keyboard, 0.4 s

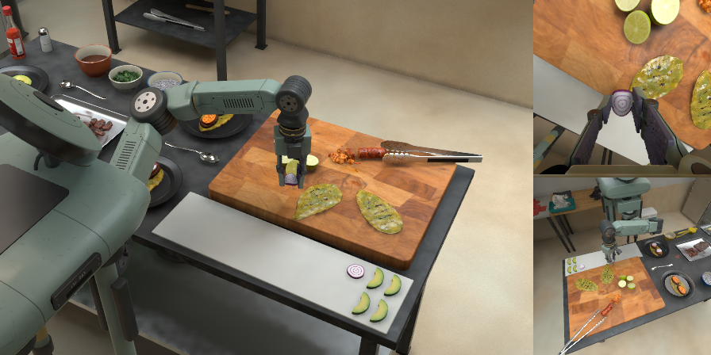R 68 1098 1259, 1 100 0, 100 -1 10, 32. Base. Camera 1228, 1 66 75, 100 -1 0

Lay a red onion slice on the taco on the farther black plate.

> a35 f1 w89 e8 x1
